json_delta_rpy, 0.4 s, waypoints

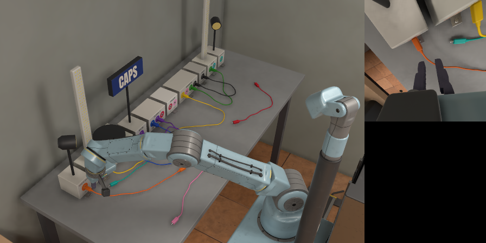R 680 283 82, 23 -5 -97, -24 -97 -1, 19. Base. Camera -172 1022 1286, 42 -65 -64, -84 -55 1

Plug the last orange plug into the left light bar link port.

{"arm": {"position": {"x": -50.4, "y": -81.7, "z": -1.5}, "rotation": {"roll": 0.0, "pitch": 0.1, "yaw": -26.3}}, "base": {"forward": 0.0, "left": 0.1, "turn_left": 0.0}}
